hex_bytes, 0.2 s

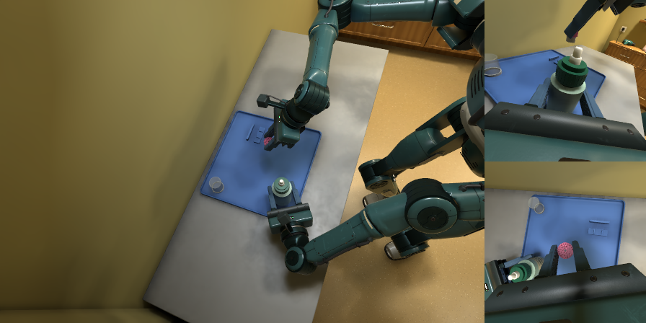R -24 746 413, -50 87 -1, 2 3 100, 27. L 2 823 300, -18 22 96, 98 0 18, 52. Base. Camera 886, -12 90 43, 99 13 0

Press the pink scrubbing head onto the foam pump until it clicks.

75C60D6EB92D8615D9D748008008008008008009D3800800800
